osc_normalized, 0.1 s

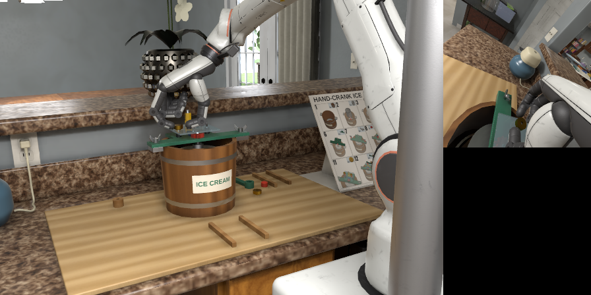R 683 139 214, 2 4 -100, 32 94 5, 11, tips 25 43 154, 25 90 156, 9 62 105, -14 57 94, -30 55 85. Base. Camera -346 516 430, 88 -42 -24, -44 -90 -3

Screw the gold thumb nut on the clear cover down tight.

[0.033, -0.006, -0.005, 0.000, 0.000, 0.000, 0.83, 0.000, 0.000, 0.000, 0.000, 0.000, 0.000, 0.000, 0.000, 0.000, 0.000, 0.000, 0.000, 0.000, 0.000, 0.000, 0.000, 0.000, 0.000]
